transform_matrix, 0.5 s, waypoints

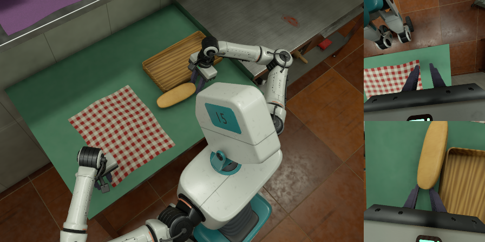R 423 -276 23, 2 14 -99, 98 -17 0, 34. L 348 302 79, 0 0 -100, 14 99 0, 35. Base. Camera -26 396 1235, 27 -37 -89, -71 -70 7
right matrix: 0.172 0.985 0.020 0.423 0.975 -0.173 0.138 -0.276 0.140 -0.004 -0.990 0.023; gripper: 0.034
left matrix: -0.990 0.140 -0.001 0.348 0.140 0.990 -0.002 0.302 0.001 -0.002 -1.000 0.079; gripper: 0.035
base: 0.000 0.000 0.000

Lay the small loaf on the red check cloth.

right matrix: 0.171 0.985 0.021 0.426 0.975 -0.172 0.141 -0.229 0.143 -0.004 -0.990 0.028
left matrix: -0.990 0.140 -0.001 0.348 0.140 0.990 -0.003 0.302 0.001 -0.003 -1.000 0.079
